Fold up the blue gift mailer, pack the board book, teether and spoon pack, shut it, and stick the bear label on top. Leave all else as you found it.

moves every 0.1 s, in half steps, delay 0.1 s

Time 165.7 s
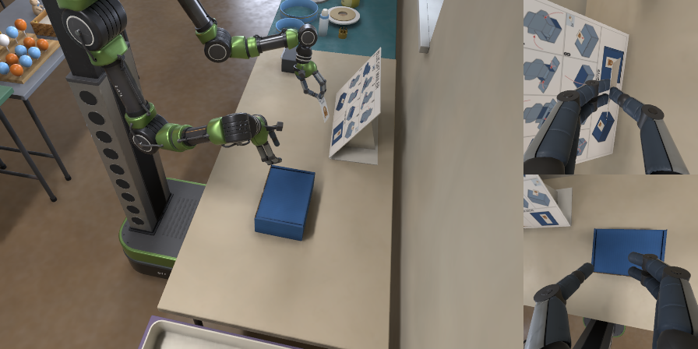C550 R509748477545588512491518402048t500467646i512532646m488532646e408736488 L554772577548575455420559513000t500504644i512493646m488493646e453730604

R545546428543528524500 L523468353536500497500
R544558431545528520500 L516466354535498492500
R543566432544528516500 L508464354533496486500
R537576437542528510500 L501464355531494480500
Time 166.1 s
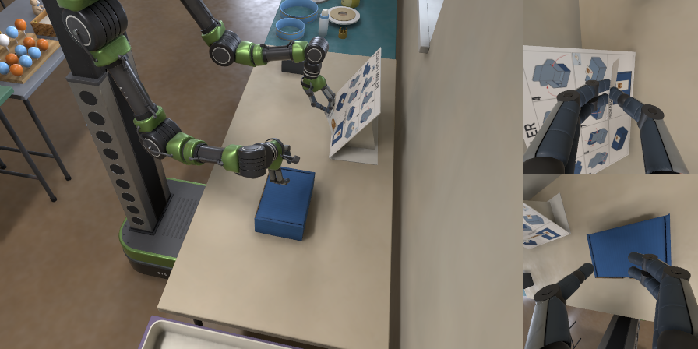C550 R517757465535589530469541414048t500467646i512532646m488532646e419732479 L558767551550582473422556526000t500504644i512493646m488493646e462724590

R531582439536528507500 L494462356528492475500
R520588442534528504500 L486464355525490467500t500477486m500521488
R513584449531528503500 L477466357521490462500
R505558468520520502500 L464472360514490457500
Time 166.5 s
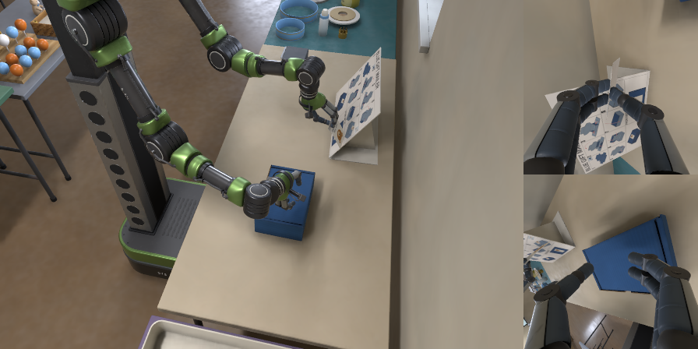C550 R523772453537581545454558433048t500467646i512532646m488532646e425728470 L558761524565576491430564532000t500504644i512493646m488493645e463719573

R501528486 L453478363508490452500
L439488367503492449500
L427498374494496445500
L414512384486500447500
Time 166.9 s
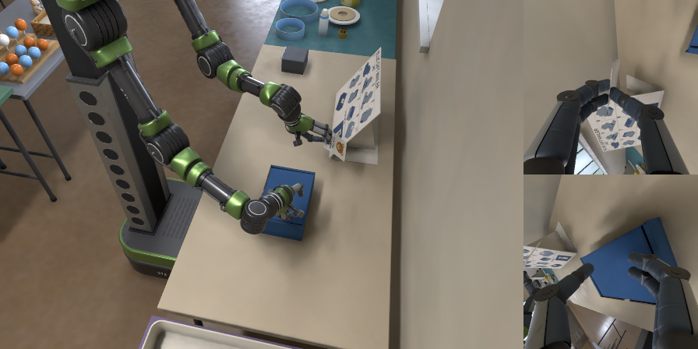C550 R523778450540579547449562440048t500467646i512532646m488532646e426726467 L550757499584554500449580533000t500504644i512493646m488493645e455717560

L403526396477504449500
L393544412469508455500
L385556428466512461500
L382570449462516469500
